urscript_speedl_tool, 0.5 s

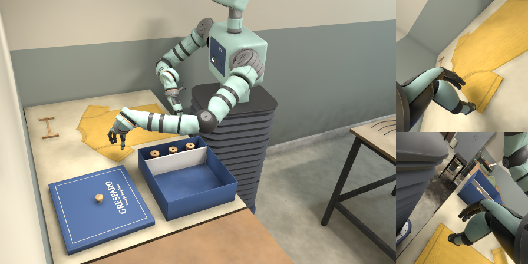R -28 846 1372, 1 100 0, 38 0 -93, 41, tips 13 12 105, 17 66 106, 4 66 105. L -263 849 1157, 1 100 0, 71 0 -71, 43, tips 12 -11 104, 18 -67 105, 3 -68 105. Base. Camera 923, 5 55 83, 100 -8 0

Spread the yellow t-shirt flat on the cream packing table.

speedl(in_tool([-0.002, -0.001, 0.064, 0.00, 0.00, 0.00]), a=5) # right
rq_move(125) # right
set_thumb([0.000, 0.000, 0.000]) # right
set_index([0.000, 0.000, 0.000]) # right
set_middle([0.000, 0.000, 0.000]) # right
speedl(in_tool([0.000, 0.000, 0.061, 0.00, 0.00, 0.00]), a=5) # left
rq_move(117) # left
set_thumb([0.000, 0.000, 0.000]) # left
set_index([0.000, 0.000, 0.000]) # left
set_middle([0.000, 0.000, 0.000]) # left
set_base([0.000, 0.000, 0.000])
